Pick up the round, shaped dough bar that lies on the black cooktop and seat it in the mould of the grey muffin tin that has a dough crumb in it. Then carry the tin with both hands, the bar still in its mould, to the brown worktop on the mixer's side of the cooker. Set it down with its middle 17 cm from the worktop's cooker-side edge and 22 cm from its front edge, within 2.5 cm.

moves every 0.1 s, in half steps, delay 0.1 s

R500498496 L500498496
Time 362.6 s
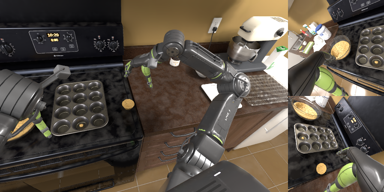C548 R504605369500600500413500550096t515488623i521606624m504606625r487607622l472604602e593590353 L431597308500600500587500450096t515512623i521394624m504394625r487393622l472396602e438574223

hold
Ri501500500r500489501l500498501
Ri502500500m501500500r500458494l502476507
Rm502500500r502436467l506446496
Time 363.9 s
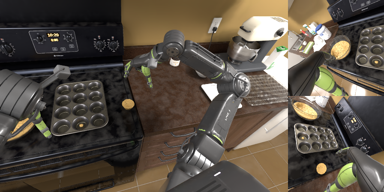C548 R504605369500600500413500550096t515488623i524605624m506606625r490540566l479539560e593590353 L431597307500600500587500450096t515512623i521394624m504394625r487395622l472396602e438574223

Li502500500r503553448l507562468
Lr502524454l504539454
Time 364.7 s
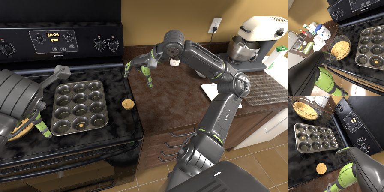C548 R504605369500600500413500550096t515490624i524603625m506604625r490540566l479539560e593590353 L431597308499600500586501450096t515509624i524399625m506397625r490460566l479461561e438575222

R494512501500506500500i500499500m501500500 L490522495517520508500t500487500i500511500m500512500
R492518501500508500500t500507501i500495500m500496500r500501499l500500499 L490528495521524510500t500487500i500512500m500512500
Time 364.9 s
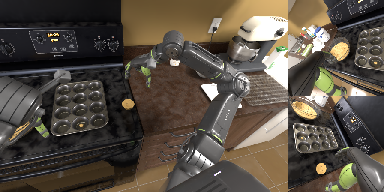C548 R503606370500600500414500551084t515498624i524597625m506597625r490540566l479539560e593590354 L430599308497600504584504445077t515500624i524410625m506406625r490460566l479461560e435576219

R489522505502508500500t500501500i500501500m500499500r500501500l501500500 L491530493523526510500t500487500i500512500m500512500
R489526507502510500500t500508501i500496501m500496500r500500499l500500499 L490528495523528510500t500488500i500512500m500512500
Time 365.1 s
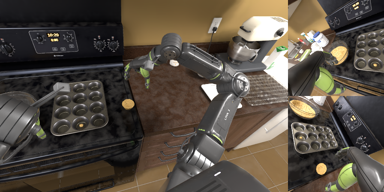C548 R502608370500600500416500554083t515499625i524596626m507597625r490540566l479539559e592590354 L429602308494599512578512439061t515492624i524417625m506413625r490460566l479461560e431580214

R487532509500512500500t500497500i500501500m500501500r500500501l500500501 L490528495523528510500t500490500i500512500m500512500
R487536511500514500500 L490530495523528508500t500491500i500510500m500512500
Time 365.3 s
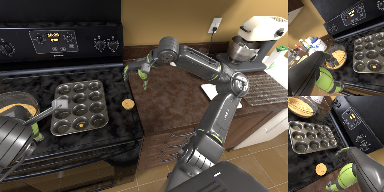C548 R501611371500600500418499557079t515501625i524596626m506595625r490540566l479539559e592591354 L427605308492597522571521432047t515484624i524424625m506420625r490460566l479461560e427585208

R485536511500514500500m500501500 L490530495523528508500t500491500m500505500
R485536511500514500500t500498499 L490528495523526510500t500497500i500503500m500505500
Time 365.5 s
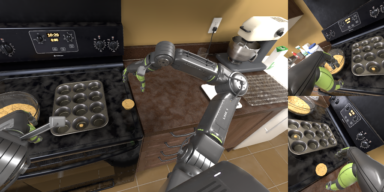C548 R499616373500600500421500561079t515500625i524595626m506595625r490540566l478539560e591591355 L426609308491595531562530427034t515479624i524431625m506428625r490460566l479461560e424591203

R485536511502514500500 L490528495523526510500t500497500m501504500
R487538511502514500500 L488528495523528510500t500497499i500503499m500503499
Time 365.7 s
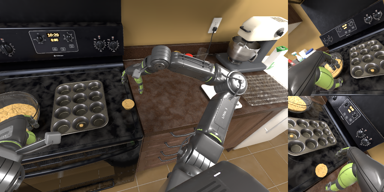C548 R497620374500600500424500565081t515499625i524595626m506595625r490540566l478539560e590591355 L425612308491591540553538424027t515474624i524434625m506431625r490460566l479461560e422597198

R487538509500514500500 L488528495523528510500t501488497i499506498m500506498r500500498l500499498
R487538509500514500500 L488528497525528511500t500496499i500502499m500502499r501500500l500500499
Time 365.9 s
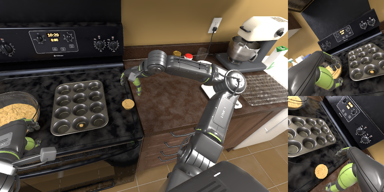C548 R496624376500600500428500569082t515499624i524595626m506595625r490540566l478539560e589590356 L424615308492587548543547423024t515474624i524435625m506434625r490460566l479461560e420603193

R489538507500510500500 L488528497525528511500t501492498i499503499m500504499r500500498l501500498
R492538503500508500500 L488530495523526510500t499505501i500496501m500498501r500500501l501500501
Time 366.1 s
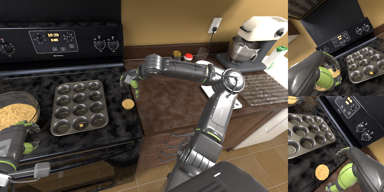C548 R494629377500600500432500573082t515498624i524595626m506595625r490540566l478539560e587589356 L422618309494582557532555423014t516467623i523438624m506436624r490460565l478461559e419610188

R496540502502506500500 L488530495523528508500
R498532502502504500500 L490526497521526508500t499506502r500500502
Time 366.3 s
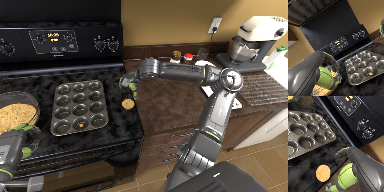C548 R493634378500600500434500575082t515498624i524595626m506595625r490540566l478539560e586589357 L421621309497577564522563426013t516466622i523438624m506437624r490460564l479461558e419615185

R498520500 L494520499518520506500e505472490
R500514498 L492514499516514506500e508432499
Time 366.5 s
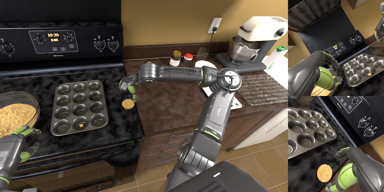C548 R493638379500600500435500576082t515498624i524595626m506595625r490540566l478539560e586590358 L420625309501571570512569429021t515471624i523435625m506435625r490460566l479461559e420616182

R502514498 L486512497516512506500e510424505
R500514498 L488518497516518506500e506446519
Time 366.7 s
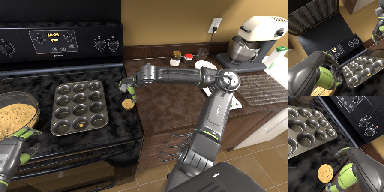C548 R492640379500600500435500576082t515498624i524595626m506595625r490540566l478539560e585591358 L419627310504567574507573432022t515472624i523434625m506435625r490460566l479461560e420610182

R500516496 L490528497517522508500e500482524
R500512496 L492522495513518507500
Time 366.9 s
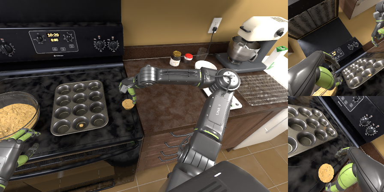C548 R492641379500600500435500576082t515498624i524595626m506595625r490540566l478539560e585592359 L418628310507563577501578437022t515472624i523434625m506435625r490460566l479461560e421603184

R500506498 L496514496510514505500
hold
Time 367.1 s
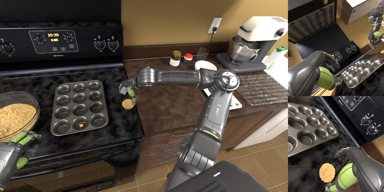C548 R492643379500600500435500576082t515498624i524595626m506595625r490540566l478539560e585592359 L417631310511559580494581441022t515472624i523434625m506435625r490460566l479461560e421603186

R502498496 L502500498502502500500
hold
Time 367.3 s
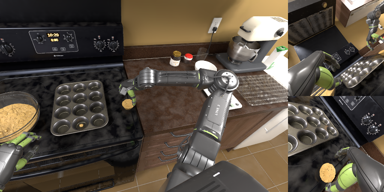C548 R492644379500600500435500576082t515498624i524595626m506595625r490540566l478539560e585593359 L417632309513558581491582443022t515472624i523434625m506435625r490460566l479461560e421603187

R500498498 L500498498
hold
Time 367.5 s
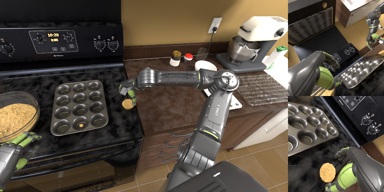C548 R493644379500600500435500576082t515498624i524595626m506595625r490540566l478539560e586593359 L417632310513557581491582443022t515472624i523434625m506435625r490460566l479461560e421604187

hold
hold
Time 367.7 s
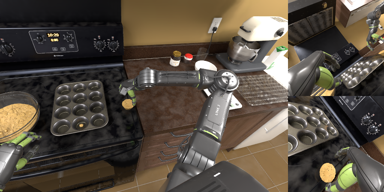C548 R492644379500600500435500576082t515498624i524595626m506595625r490540566l478539560e585593359 L417632310513557581491582443022t515472624i523434625m506435625r490460566l479461560e421604187

R503496494 L503496494
R503494494
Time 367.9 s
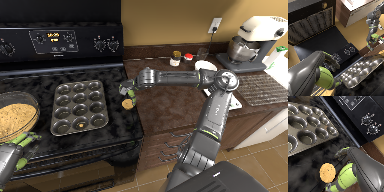C548 R492644379500600500435500576082t515498624i524595626m506595625r490540566l478539560e585593359 L417632310513557581491582443022t515472624i523434625m506435625r490460566l479461560e421604187

hold
R500496498500502500500
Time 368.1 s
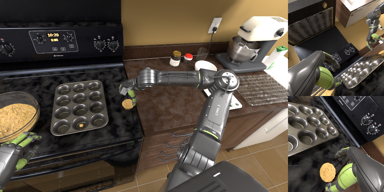C548 R493643378500600500435500576082t515498624i524595626m506595625r490540566l478539560e586593359 L417632309513557581491582443022t515472624i523434625m506435625r490460566l479461560e421604187

hold
hold
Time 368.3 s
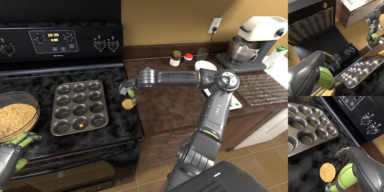C548 R492643379500600500436500577082t515498624i524595626m506595625r490540566l478539560e585593359 L417632309513557581491582443022t515472624i523434625m506435625r490460566l479461560e421604187

R502514498t500503500m500499500l501500499
R502530498t500506501i500498500m500498500r500500498l501500498
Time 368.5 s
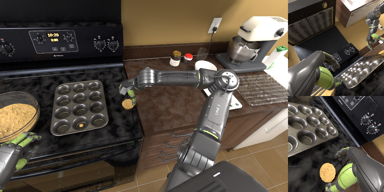C548 R492644379500600500436500577082t515498624i524595626m506595625r490540566l478539560e585592359 L417632309513557581491582443022t515472624i523434625m506435625r490460566l479461560e421604187

R502544498t500503500i500499500m500499500r500500499l500500499
R502550500t500505500i500498500m500497500r500500498l500500499
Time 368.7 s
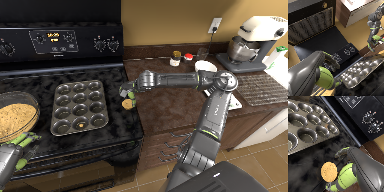C548 R493648379500600500436500577077t515502625i524594626m506594625r490540565l479539559e585594360 L417632309513557581491582443022t515472624i523434625m506435625r490460566l479461560e421604187

R502546500t500501500i500499500m500499500r500500501l500500501
R502534498t500498500i500498500m500499500
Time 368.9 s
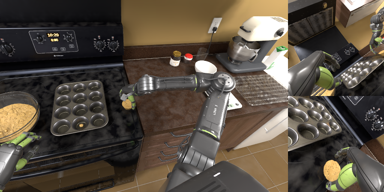C548 R493654379500600500436500577074t515504624i524594626m506593625r490540565l479539559e585597361 L417632309513557581491582443022t515472624i523434625m506435625r490460566l479461560e421604187

R502518496
L500496496
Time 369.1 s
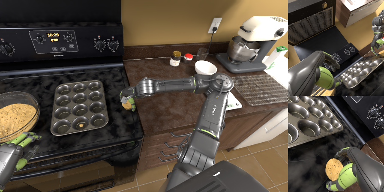C548 R493658379500600500436500577075t515503625i523593626m506593625r490540566l479539559e585599361 L417632309513557581491582443022t515472624i523434625m506435625r490460566l479461560e421604187

hold
Rt500505500i500495500m500494500
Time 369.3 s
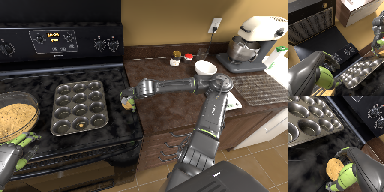C548 R493658379500600500436500577076t515502625i523592626m506593625r490540566l479539560e585600362 L417632309513557581491582443022t515472624i523434625m506435625r490460566l479461560e421604187

Rt500511500i500489500m500488500
Rt500511500i500489500m500488500
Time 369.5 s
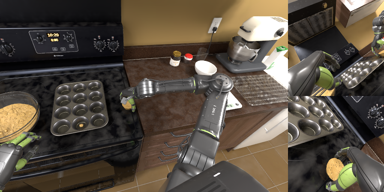C548 R493658379500600500436500577071t515504625i523590626m506590625r490540566l479539560e585600362 L417632309513557581491582443022t515472624i523434625m506435625r490460566l479461560e421603187

Rt500506500i500495500m500494500
Rt500504500i500499500m500498500r500500499l500500499
